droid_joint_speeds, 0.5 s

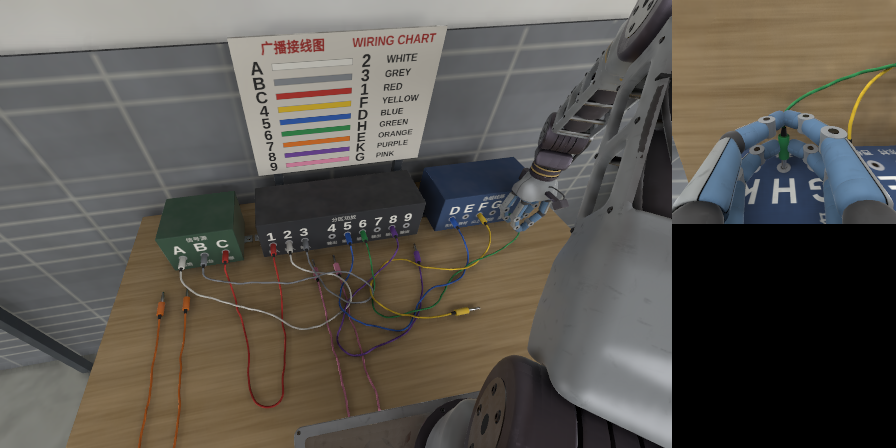R joints 38 53 88 -3 42 -127, 718 -391 53, -7 0 -100, -2 100 0, 0, tips 18 -4 146, 18 5 147, -18 11 145, -18 -12 145. Torso joints 486. Base. Head -10 47. Camera 251 176 637, 68 -12 -73, -17 -99 0

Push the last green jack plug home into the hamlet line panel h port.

[-0.01, 0.02, -0.06, 0.10, -0.04, -0.06, 1.00, 0.000, -0.002, 0.003, 0.000, 0.003, 0.001, 0.000, 0.002, 0.002, 0.000, -0.003, 0.003, 0.000, 0.000, 0.000, 0.000, 0.00, 0.00]
